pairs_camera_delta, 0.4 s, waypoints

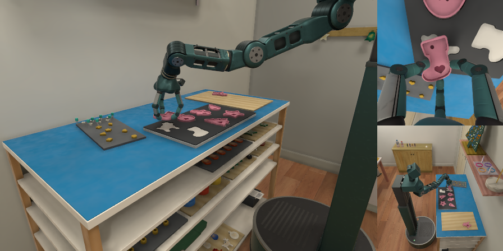R -91 -41 883, -10 94 33, 42 34 -84, 47, tips 0 -32 152, 27 16 152, -27 16 153. Base. Camera 1115, -1 -94 -34

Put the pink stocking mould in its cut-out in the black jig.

position x=+11 y=+24 z=-53 rotation rx=+2.3 ry=-27.3 rz=-13.4 grip=-15 thumb thumb_x=+0 thumb_y=+7 thumb_z=-2 index index_x=-5 index_y=-5 index_z=-2 middle middle_x=+5 middle_y=-6 middle_z=-2
